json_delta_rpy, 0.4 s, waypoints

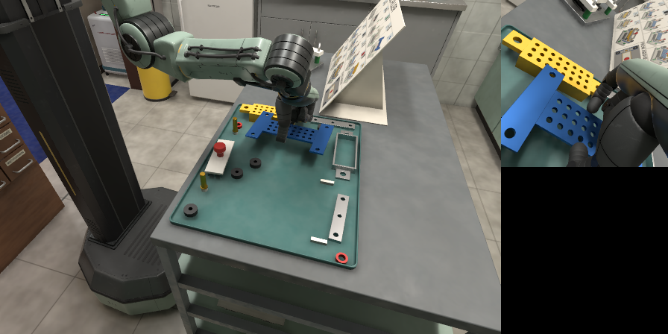R 587 10 925, 0 0 -100, 7 100 0, 29, tips 22 23 130, 23 89 131, 8 54 78, -13 51 69. Camera 703 -604 1370, -24 70 -68, 94 34 1

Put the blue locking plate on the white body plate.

{"arm": {"position": {"x": -11.0, "y": 59.8, "z": 30.0}, "rotation": {"roll": 0.1, "pitch": -0.2, "yaw": -14.0}, "grip": 0.12, "thumb": {"thumb_x": 1.5, "thumb_y": 19.5, "thumb_z": -6.5}, "index": {"index_x": 3.0, "index_y": -19.0, "index_z": -8.0}, "middle": {"middle_x": 0.0, "middle_y": 0.0, "middle_z": -0.4}, "ring": {"ring_x": -1.0, "ring_y": 1.0, "ring_z": -1.0}}}
